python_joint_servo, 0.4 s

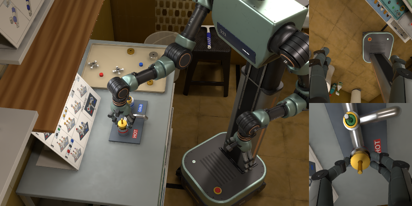R joints 34 -11 63 -9 -97 -126, 588 -147 931, 0 0 -100, -66 75 0, 41, tips 0 -30 146, 12 28 147, -12 28 146. L joints -32 6 130 7 -98 91, 243 249 896, -1 -2 -100, -7 -100 2, 126, tips 0 75 145, 12 -74 147, -12 -74 147. Torso joints 854. Base. Camera 996 778 2244, -34 -55 -76, -84 54 -1
right.servo_j([0.591, -0.186, 1.092, -0.159, -1.688, -2.201])
right.gripper.move(0.041)
right.move_thumb(0.000, -0.030, 0.146)
right.move_index(0.012, 0.028, 0.147)
right.move_middle(-0.012, 0.028, 0.146)
left.servo_j([-0.556, 0.111, 2.267, 0.114, -1.714, 1.580])
left.gripper.move(0.126)
left.move_thumb(0.000, 0.075, 0.145)
left.move_index(0.012, -0.074, 0.147)
left.move_middle(-0.012, -0.074, 0.147)
torso.move(0.854)
base.move(0.000, 0.000, 0.000)

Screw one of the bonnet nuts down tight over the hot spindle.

right.servo_j([0.593, -0.187, 1.089, -0.160, -1.688, -2.163])
right.gripper.move(0.033)
right.move_thumb(0.000, -0.027, 0.145)
right.move_index(0.012, 0.022, 0.147)
right.move_middle(-0.012, 0.023, 0.146)
